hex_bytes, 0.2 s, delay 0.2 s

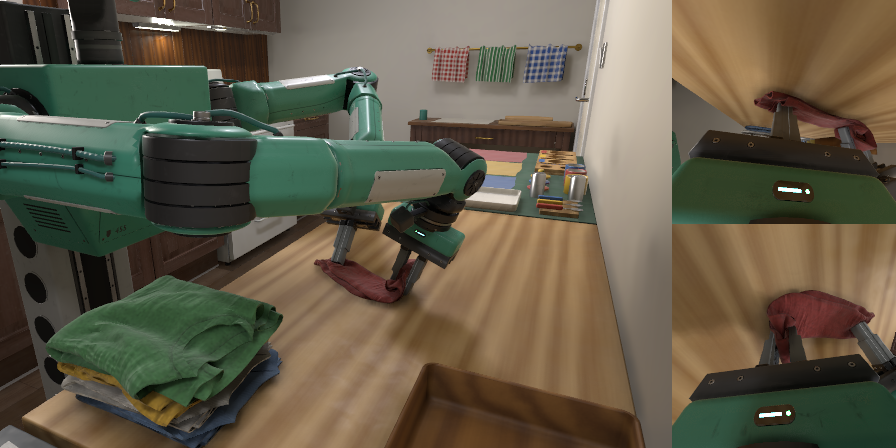R 105 332 688, -29 94 18, -80 -34 49, 14. L 3 333 800, -29 74 -61, 90 0 -43, 0. Base. Camera 352, 0 32 95, 100 1 0

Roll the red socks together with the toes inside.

81B8397EE9317CC8EED898087FB7D9800800800FF5800800800
